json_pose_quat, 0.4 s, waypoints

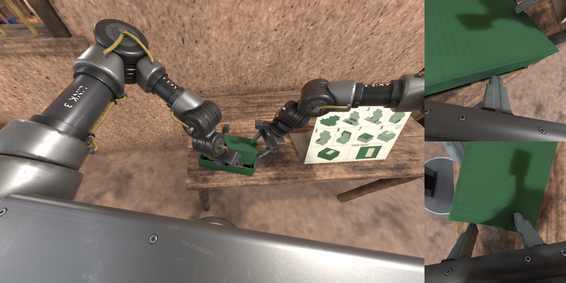R 480 -133 123, -6 35 -94, 92 39 8, 62. L 404 -33 124, 24 -42 -88, -48 -84 27, 0. Base. Head 8 55. Camera 121 10 650, 57 8 -82, 14 -99 0
{"right": {"position": [0.480, -0.133, 0.123], "rotation": [0.123, -0.539, -0.823, -0.129], "gripper": 0.062}, "left": {"position": [0.404, -0.033, 0.124], "rotation": [0.182, 0.943, -0.222, 0.170], "gripper": 0.000}, "base": [0.000, 0.000, 0.000], "head": [0.141, 0.959]}

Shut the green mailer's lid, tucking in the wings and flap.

{"right": {"position": [0.475, -0.132, 0.114], "rotation": [0.158, -0.546, -0.816, -0.107]}, "left": {"position": [0.406, -0.033, 0.102], "rotation": [0.177, 0.939, -0.226, 0.190]}, "head": [0.138, 0.958]}
